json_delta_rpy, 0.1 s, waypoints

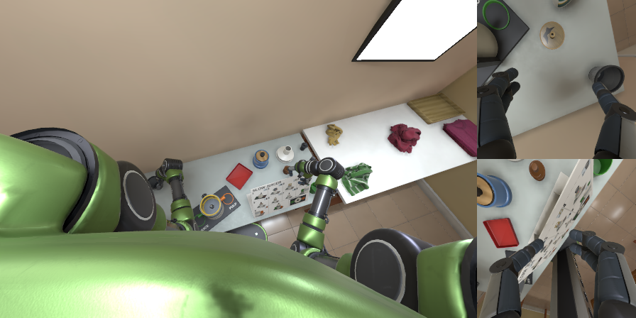R 437 -220 317, 0 0 -100, -42 -91 0, 39, tips 0 -29 145, 12 28 147, -12 28 147. L 274 470 200, -19 4 -98, -1 100 4, 115, tips 0 67 145, 12 -66 147, -12 -66 146. Base. Camera 93 14 1116, 43 10 -90, 22 -97 0

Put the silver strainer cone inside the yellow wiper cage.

{"right": {"position": {"x": 0.5, "y": -0.4, "z": -0.4}, "rotation": {"roll": 0.1, "pitch": 0.0, "yaw": 0.4}, "grip": 0.32, "thumb": {"thumb_x": 0.0, "thumb_y": -0.6, "thumb_z": 0.2}, "index": {"index_x": 0.0, "index_y": -0.1, "index_z": -0.3}, "middle": {"middle_x": 0.0, "middle_y": -0.1, "middle_z": -0.3}}, "left": {"position": {"x": 13.1, "y": 169.6, "z": -55.1}, "rotation": {"roll": -2.1, "pitch": -10.4, "yaw": -5.5}, "grip": 0.92, "thumb": {"thumb_x": 0.0, "thumb_y": 0.4, "thumb_z": -0.1}, "index": {"index_x": 0.0, "index_y": -0.2, "index_z": -0.4}, "middle": {"middle_x": 0.0, "middle_y": -0.5, "middle_z": -0.1}}, "base": {"forward": -0.4, "left": -0.7, "turn_left": 0.0}}
